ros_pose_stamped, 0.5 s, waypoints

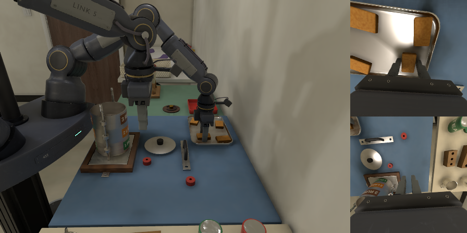R 467 -6 222, 0 0 -100, 34 -94 0, 14. L 575 320 17, 0 0 -100, 36 -93 0, 43. Base. Camera 704 -469 502, -27 85 -45, 95 31 1
right_pose: {position: {x: 0.4671, y: -0.0056, z: 0.2223}, orientation: {x: -0.985, y: -0.174, z: -0.002, w: 0.001}}
right_gripper: {position: 0.0138}
left_pose: {position: {x: 0.5750, y: 0.3202, z: 0.0167}, orientation: {x: -0.983, y: -0.183, z: 0.000, w: 0.002}}
left_gripper: {position: 0.0427}
base: {forward: 0.0000, left: 0.0000, turn_left: 0.000}

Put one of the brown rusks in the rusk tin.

right_pose: {position: {x: 0.4672, y: -0.0056, z: 0.2222}, orientation: {x: -0.985, y: -0.174, z: -0.002, w: 0.001}}
left_pose: {position: {x: 0.5748, y: 0.3204, z: 0.0166}, orientation: {x: -0.983, y: -0.183, z: 0.000, w: 0.001}}
left_gripper: {position: 0.0376}
base: {forward: 0.0000, left: -0.0001, turn_left: 0.000}
